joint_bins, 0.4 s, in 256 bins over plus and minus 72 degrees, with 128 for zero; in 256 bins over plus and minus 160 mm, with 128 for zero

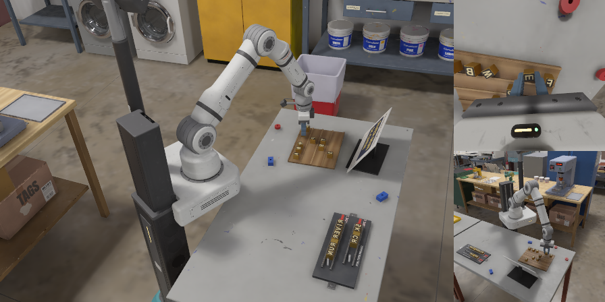R joints -2 47 100 -1 32 46, 611 15 37, 0 -1 -100, 69 73 0, 21. Torso joints 598. Base. Camera -589 -1168 1244, 44 66 -61, 79 -60 -9

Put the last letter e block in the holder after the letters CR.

134 115 135 129 134 131 26 128 128 128 128
